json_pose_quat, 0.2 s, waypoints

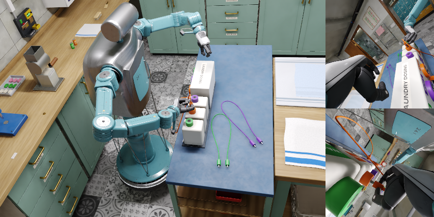R 474 -199 1061, 79 54 -28, -58 82 -6, 4, tips 18 33 106, 19 59 108, 6 46 62. L 502 97 1132, 19 -28 -94, -54 77 -34, 14, tips 17 -26 106, 17 -68 107, 6 -44 74. Base. Camera 750 -1301 2158, -27 67 -69, 96 23 -15
{"right": {"position": [0.474, -0.199, 1.061], "rotation": [0.580, -0.259, 0.755, 0.159], "gripper": 0.004, "thumb": [0.018, 0.033, 0.106], "index": [0.019, 0.059, 0.108], "middle": [0.006, 0.046, 0.062]}, "left": {"position": [0.502, 0.097, 1.132], "rotation": [0.050, -0.295, 0.939, -0.167], "gripper": 0.014, "thumb": [0.017, -0.026, 0.106], "index": [0.017, -0.068, 0.107], "middle": [0.006, -0.044, 0.074]}, "base": [0.000, 0.000, 0.000]}

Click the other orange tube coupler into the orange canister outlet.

{"right": {"position": [0.475, -0.201, 1.052], "rotation": [0.578, -0.258, 0.758, 0.161], "gripper": 0.000, "thumb": [0.021, 0.056, 0.092], "index": [0.023, 0.036, 0.093]}, "left": {"position": [0.502, 0.096, 1.132], "gripper": 0.015}, "base": [0.000, 0.000, -0.001]}
